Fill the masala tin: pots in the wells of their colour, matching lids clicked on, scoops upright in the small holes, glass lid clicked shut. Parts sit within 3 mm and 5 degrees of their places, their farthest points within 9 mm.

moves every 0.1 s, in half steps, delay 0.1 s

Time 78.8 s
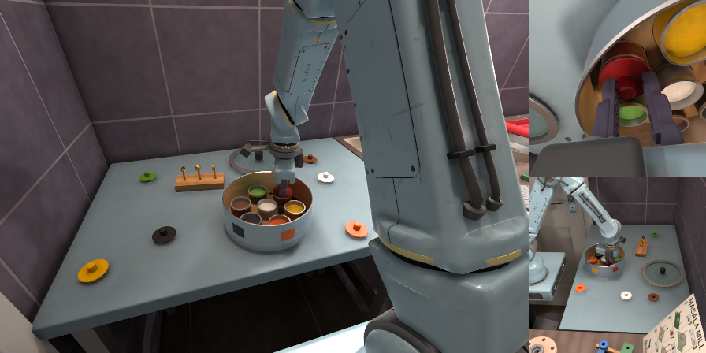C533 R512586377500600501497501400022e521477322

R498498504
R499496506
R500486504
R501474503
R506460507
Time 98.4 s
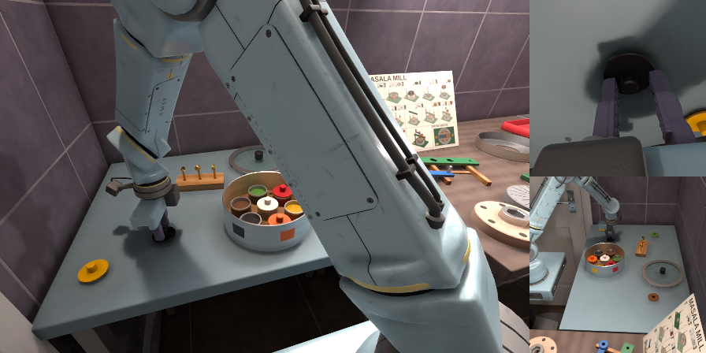C533 R445594351500600501505501400028e489486313

R502506496
R501504498
hold
hold
R501500498500500500472
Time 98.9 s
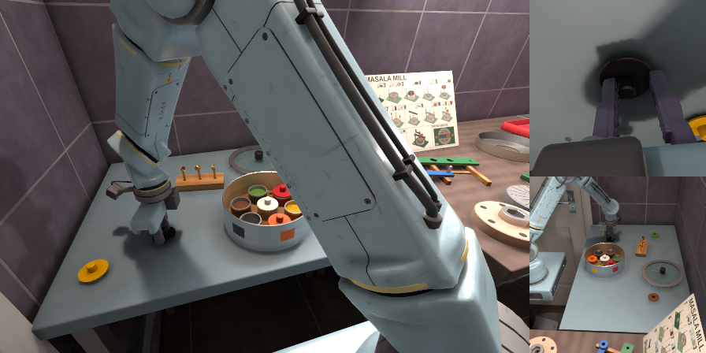C533 R445596350500600501505501400028e488487313

hold
R500500500
hold
hold
hold
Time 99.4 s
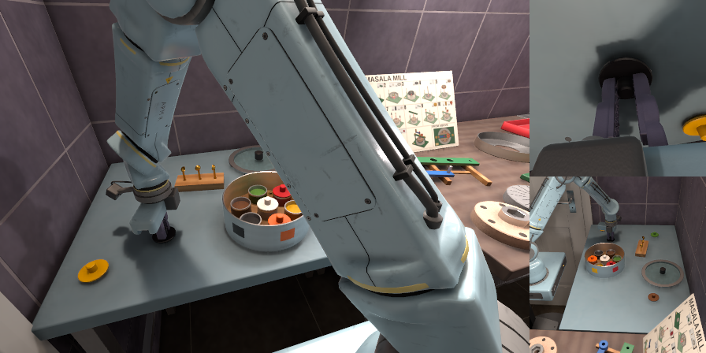C533 R445596350500600501505501400014e488487313

R500498500
R502486501
R504472500
R517456501
R534442502
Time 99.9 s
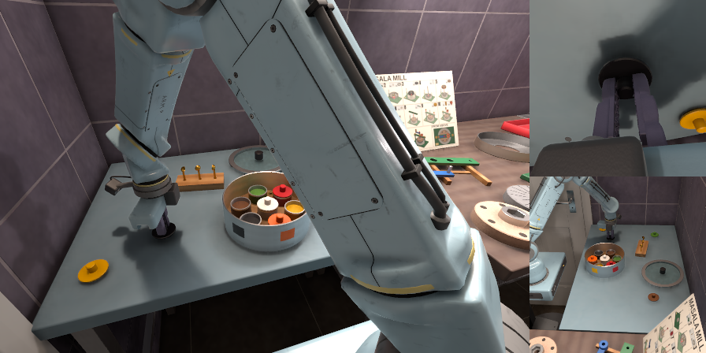C533 R446592350500600501505501400014e490485312

R559438504500498500500
R577440503
R588446503
R590454504
R593462505
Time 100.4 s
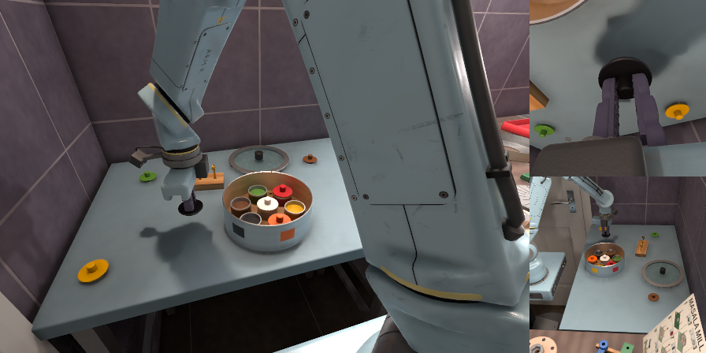C533 R462577350499600501506501400014e506474305

R596468504
R590484504
R579504503
R559530504
R539546501
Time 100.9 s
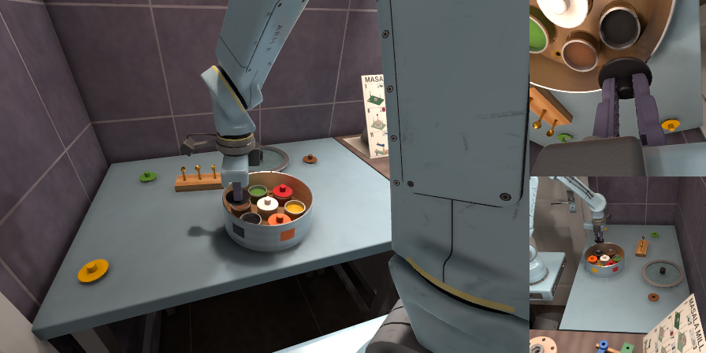C533 R489572351499600501506501400014e521468299

R519546502
R506532501
R502518501
hold
hold
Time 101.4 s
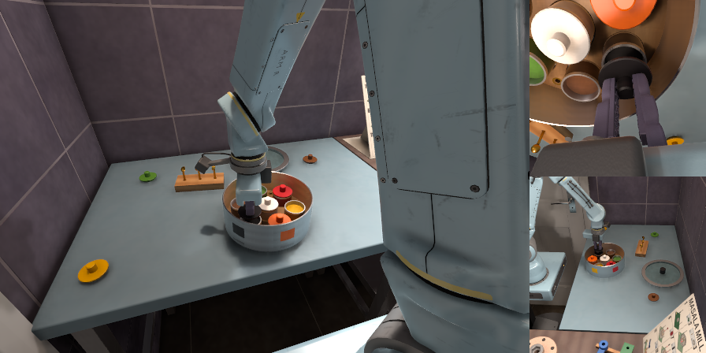C533 R492581352500600501506501400014e519470304

R498498499
R498500499
R500506500
R500514500
R500516500
R501516498
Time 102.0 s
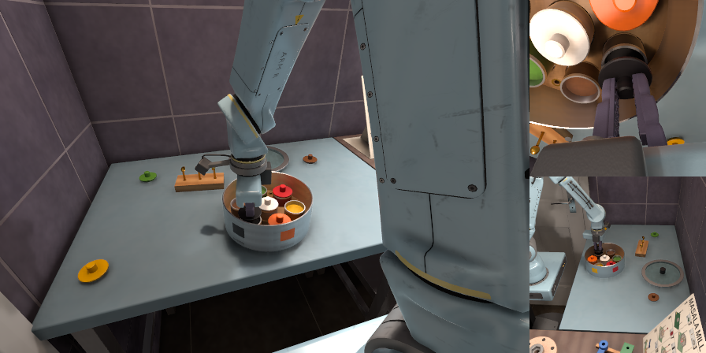C533 R492582352500600501506501400014e518470305

R501514498
R500514500
R500516500
R500518500
R500520500
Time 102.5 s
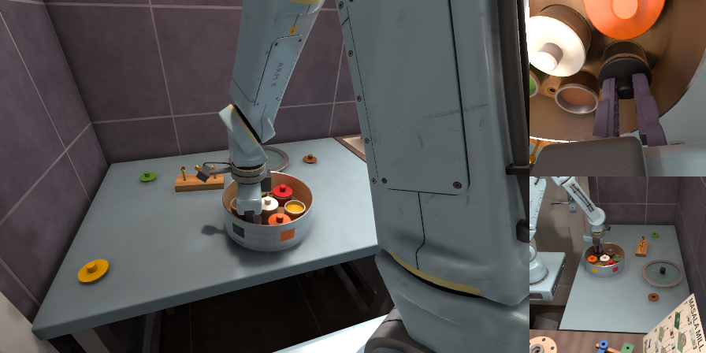C533 R492586352500600501506501400014e517471307

R500526500
R500530500e493512521
R500534500e492512523
hold
hold
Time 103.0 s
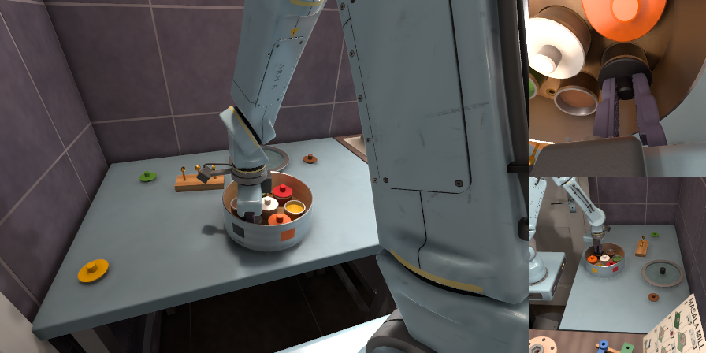C533 R492587352499600501506501400014e517472309

R500516500
R498502499501498498510
R498498499500498500508
R500500500502500501500
R500500500
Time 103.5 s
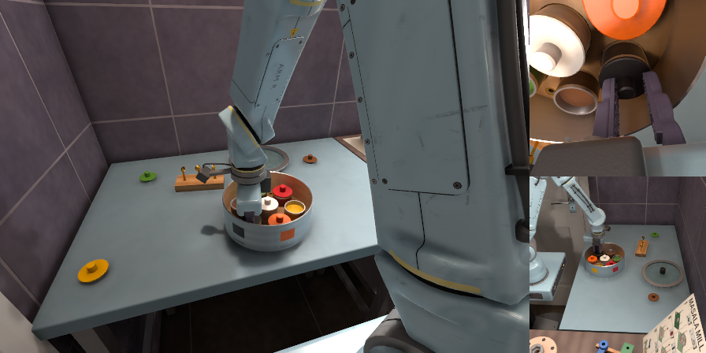C533 R492586352500600501506501400023e517472308

R500498500500500500500
R499498502
R499496506
R500486504
R501474503
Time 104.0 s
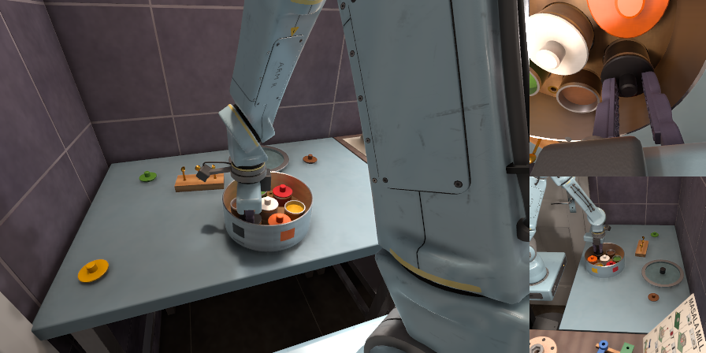C533 R492586352500600501506501400022e517471308

R504458511
R511450524
R523458547500502500500
R536472568
R543486582
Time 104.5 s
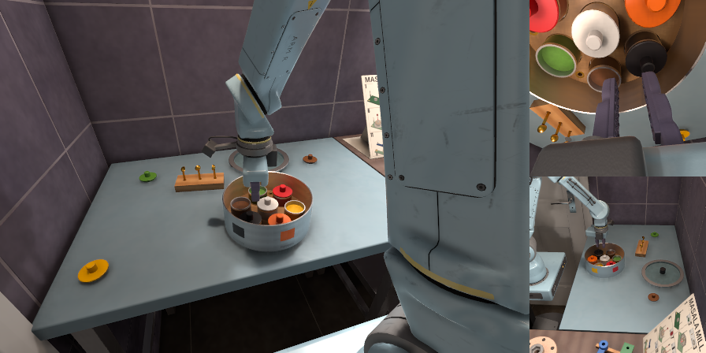C533 R496574360499600501505501400022e522469304

R547496590500500500506
R548504592
R549506593500502500500
R548506590
R548508590
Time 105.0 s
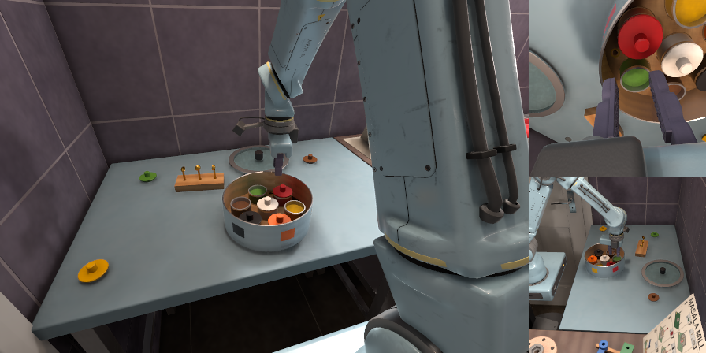C533 R510574384500600500504500400028e523474318

R548508590
R548508590502502501500
R548508590
R549508593
R548508592
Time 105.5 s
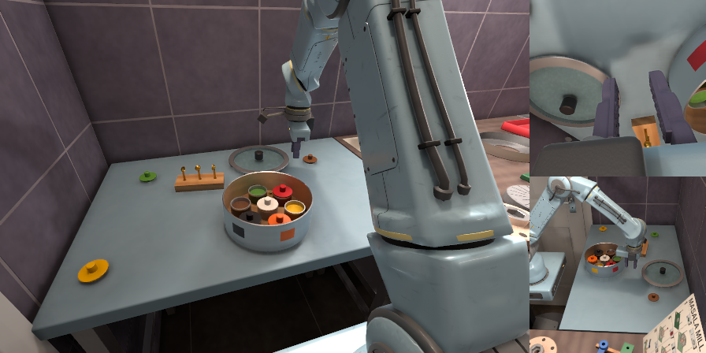C533 R523576410500600501504501400028e527485336

R547510590
R548518590
R548526586502502501500
R537536570
R527544553
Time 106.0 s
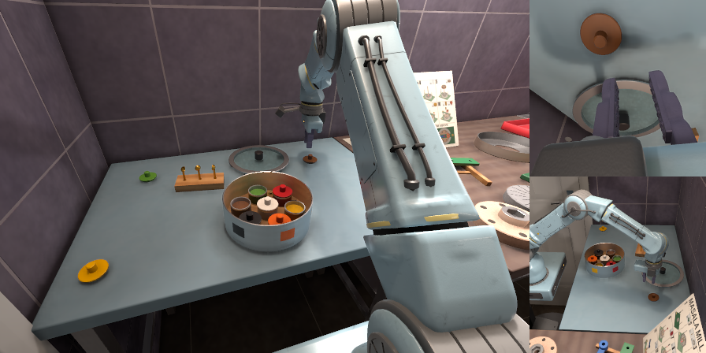C533 R535579431500600501503501400028e533502354

R513542530
R506532511
R501516503
R500506500
hold
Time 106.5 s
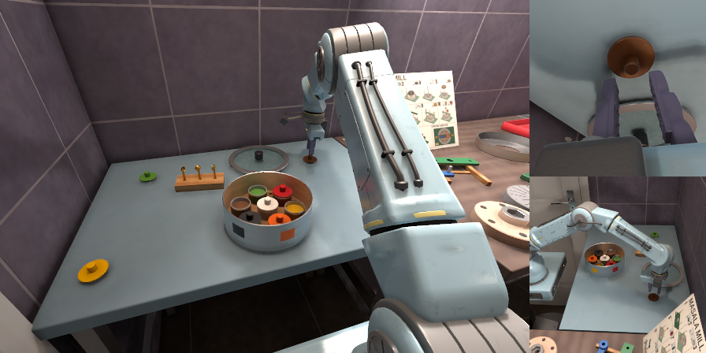C533 R539589439499600501503501400028e535512361

hold
R503506497
R507514494
R504520495
R501522498
R499522497
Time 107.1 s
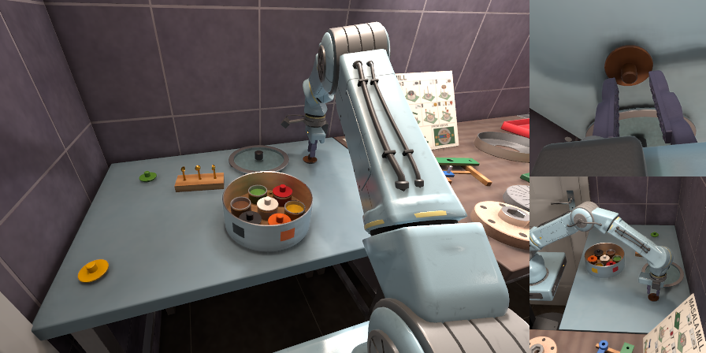C533 R540591438499600501503501400028e536512361

R500518496500502500500
R500512496
R500506496
hold
R500500500
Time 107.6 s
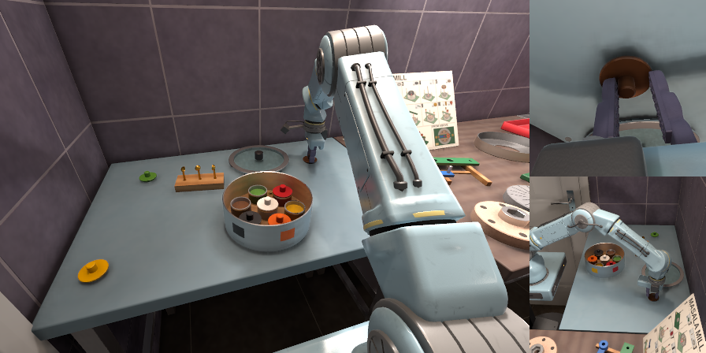C533 R540595437499600501502501400028e535513362

R500500500500500500472
hold
R500500500
hold
hold
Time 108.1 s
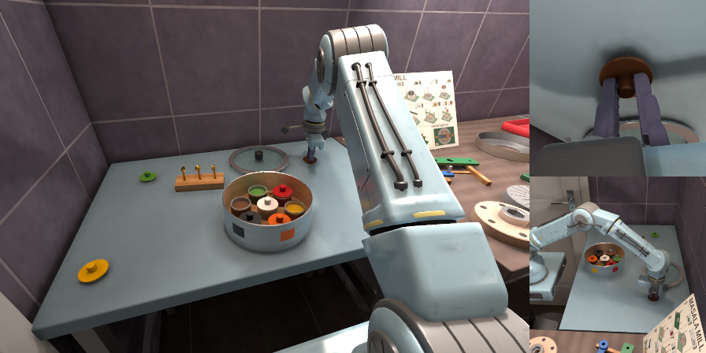C533 R540595437499600502502502400015e535513362

hold
R500498500
R500488500
R497472497e506484492
R490454487500498500500
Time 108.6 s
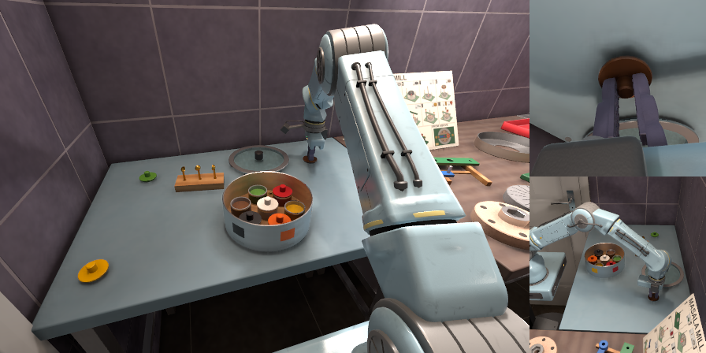C533 R540595437499600501502501400014e535512362

R481440474
R463440454
R451446436498500499500
R445458426
R442470423
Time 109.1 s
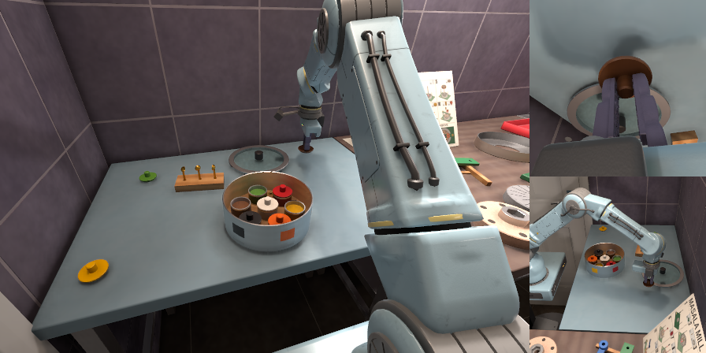C533 R532580427500600502503502400014e532498351

R438478417500498500500
R438482417
R438486417
R438490417498500499500
R438490417
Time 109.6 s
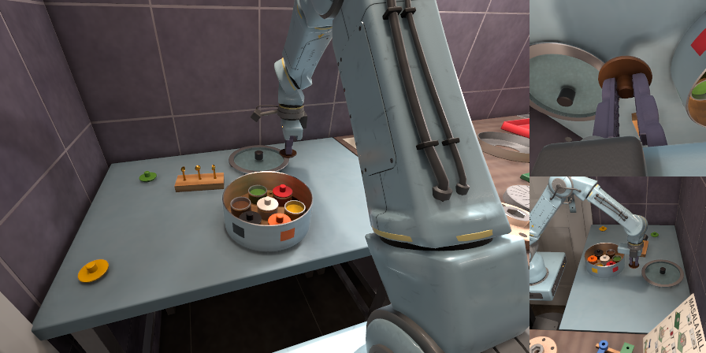C533 R517574407499600502504502400014e524484334

R438490417498498499500
R438490417
R438492415
R438500417
R441508420
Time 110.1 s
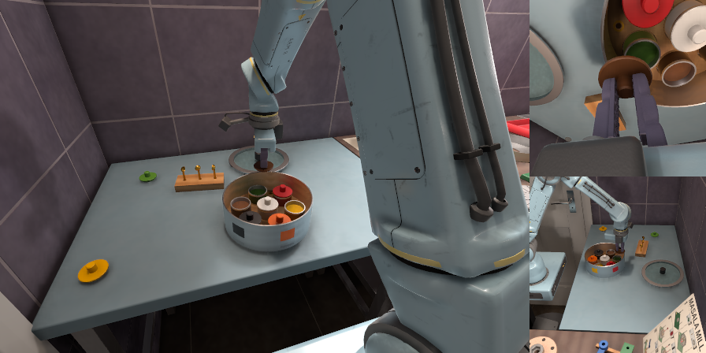C533 R498572382500600501504501400014e519475318

R450522433500498500500
R465534450
R479538473
R491532490
R499516497e500506511
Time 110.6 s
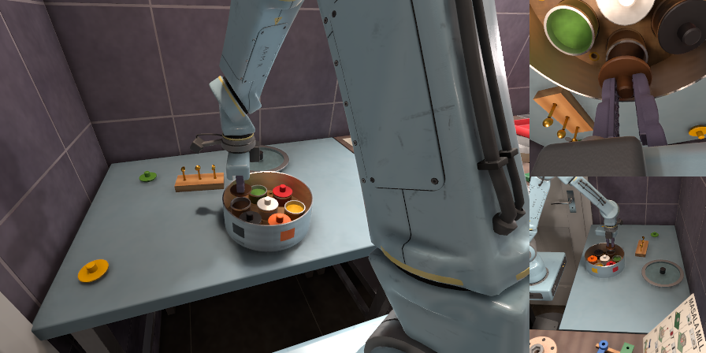C533 R486578367500600501505501400014e514474312

R501506498e506502507
hold
hold
R499506502
R501514503
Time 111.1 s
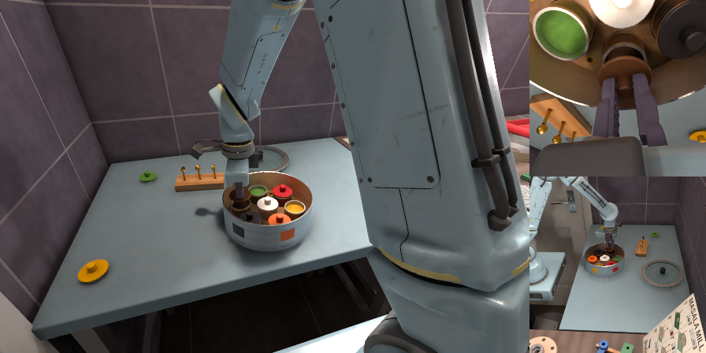C533 R486581366500600501505501400014e514474313

R502518501
R501516498
R500514500
R500514500
R500516500
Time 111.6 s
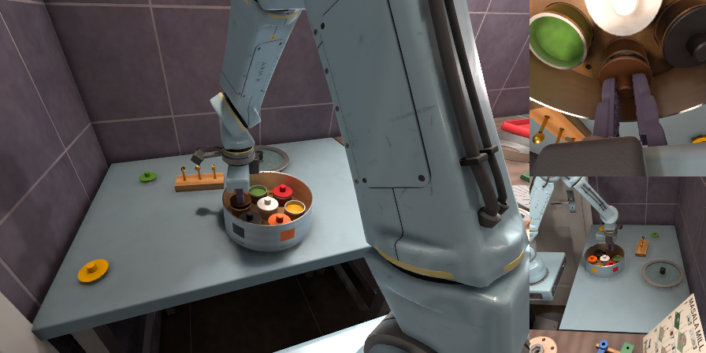C533 R486585366500600501505501400014e513476315

R500520500
R500522500
R500528500
R500532500
R500536500
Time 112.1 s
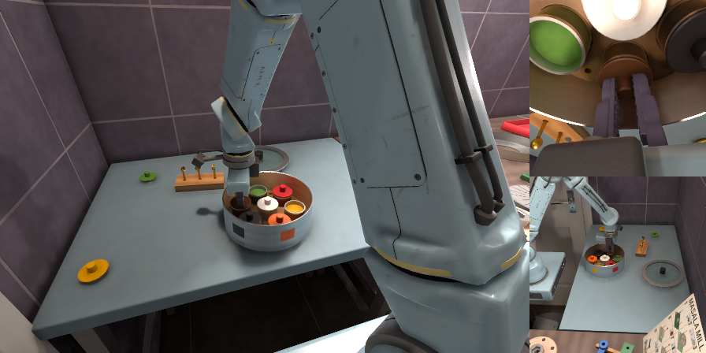C533 R486587366499600501505501400014e512477317

hold
hold
R500518500
R500502500501500498510
R500500500501500498508
R500500500
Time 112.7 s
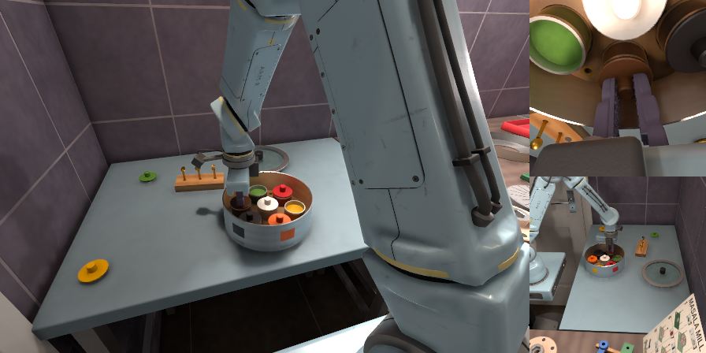C533 R486586366500600501505501400018e512477316

hold
hold
R500498504
R499494506
R499484506
R497474501
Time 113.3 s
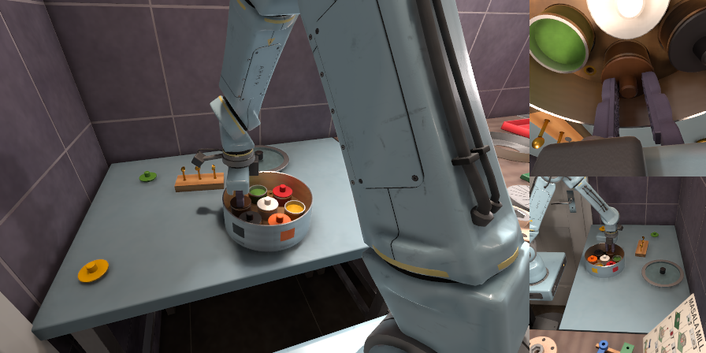C533 R486586367500600501505501400022e512477316

R490462493500506504500
R480454487501510509500
R456460475500512511500
R432474460500514511506
R421492451500514511500
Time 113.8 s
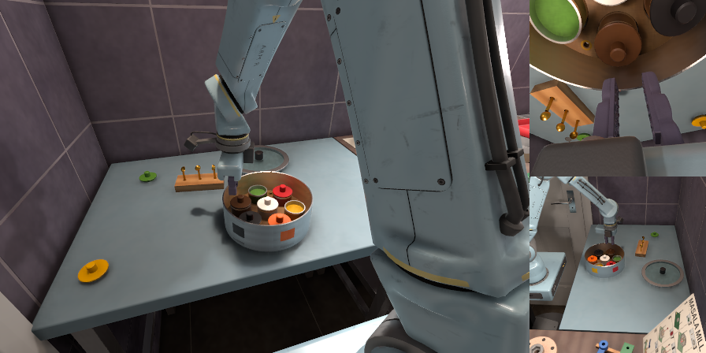C533 R481576364495600502499502400022e515473310

R418502448500514511500
R414510448500514511500
R412514447502514510500
R414514448502514510500
R414514446502514512500
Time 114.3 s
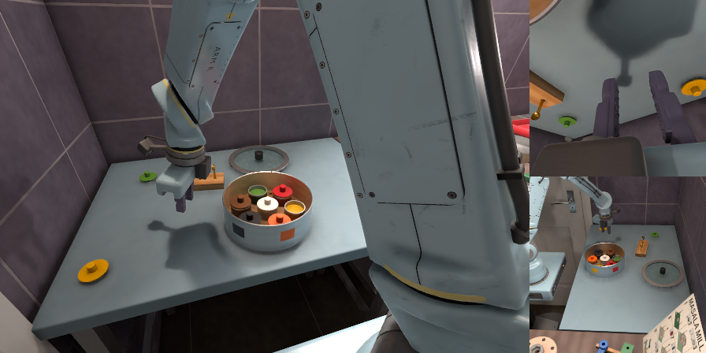C533 R458576350485599503485501401028e508473304

R414514448502514512500
R415512449502512510500
R414514448502512510500
R418518448503514512500e456516477
R427522456504514511500e456518475
